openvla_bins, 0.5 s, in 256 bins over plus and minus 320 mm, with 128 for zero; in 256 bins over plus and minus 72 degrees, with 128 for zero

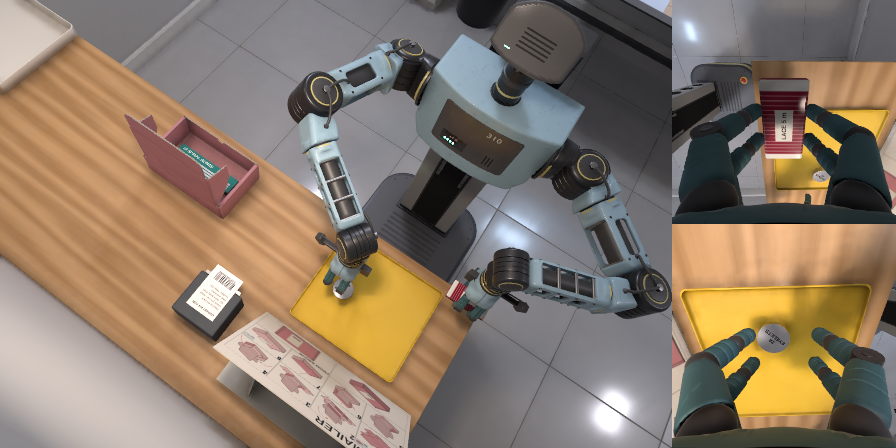R 21 118 1189, -9 37 93, 57 -74 35, 57, tips 18 -37 131, 19 37 131, -19 36 131, -19 -36 131. L 308 173 1136, -11 39 91, -56 73 -38, 42, tips 19 29 130, 19 -29 131, -19 -29 131, -19 29 131. Base. Camera 1215, 10 -38 -92

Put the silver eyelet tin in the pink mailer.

129 131 128 128 128 128 132 128 128 128 128 128 128 128 128 128 128 128 128 131 128 128 128 128 128 62 128 128 128 128 128 128 128 128 128 128 128 128 128 128 128
